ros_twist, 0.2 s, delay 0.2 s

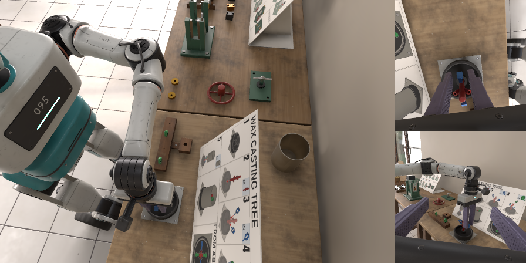R 246 -292 295, 59 80 -7, 80 -59 -7, 128. L 450 -111 82, 1 -5 -100, -99 -17 0, 32. Base. Camera 629 -199 794, -17 43 -88, 95 30 -4

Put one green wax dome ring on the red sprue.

right_twist: {linear: {x: 0.000, y: 0.000, z: 0.000}, angular: {x: 0.00, y: 0.00, z: 0.00}}
right_gripper: {position: 0.128}
left_twist: {linear: {x: 0.001, y: 0.001, z: 0.069}, angular: {x: 0.00, y: 0.00, z: 0.00}}
left_gripper: {position: 0.032}
cmd_vel: {linear: {x: 0.000, y: 0.000}, angular: {z: 0.00}}
